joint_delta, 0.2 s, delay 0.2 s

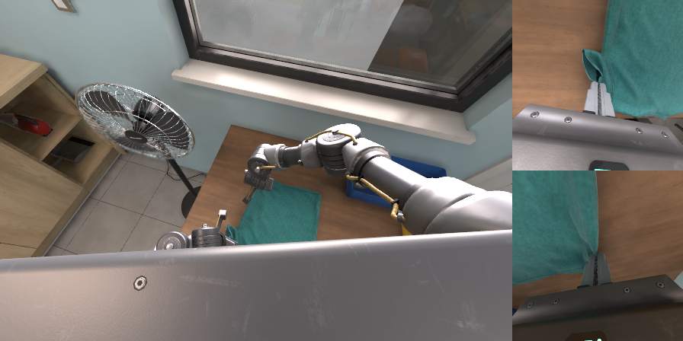R joints 57 -2 -114 62 -50 -36 -7, 489 -39 38, 30 -6 -95, 35 94 5, 3. L joints -7 20 -43 113 -39 -78 56, 253 95 75, 17 -15 -97, -50 -86 4, 2. Torso joints 937. Base. Camera 115 -3 854, 48 -3 -88, -6 -100 0

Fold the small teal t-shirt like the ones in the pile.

R511559496586552485498498 L551480382508547419552499 B500500500
